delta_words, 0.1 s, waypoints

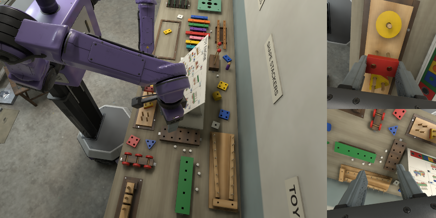R 21 569 284, 0 100 0, -35 0 94, 56. L -69 865 621, 0 100 0, 99 0 -15, 53. Base. Camera 950, 1 87 50, 100 -1 0

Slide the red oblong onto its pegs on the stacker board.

R right 0 tipaway 0 L right 2 down 6 near 2 ccw 1 close 10 B500500500
